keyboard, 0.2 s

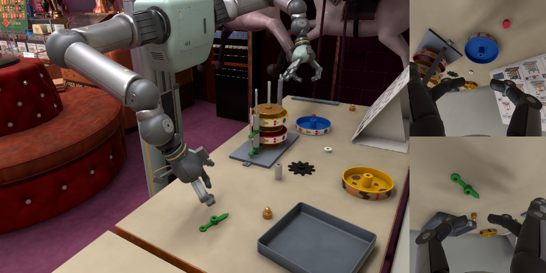R -14 500 706, 48 87 12, -10 -8 99, 33, tips 0 -26 129, 23 98 133, 0 25 130, -23 103 129. L 395 404 1316, 4 86 -51, 97 8 21, 42, tips 0 31 129, 23 -102 129, 0 -29 130, -23 -99 132. Base. Camera 1385, -3 43 90, 100 6 0

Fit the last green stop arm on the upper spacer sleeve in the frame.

R> a5 f21 s10 x1
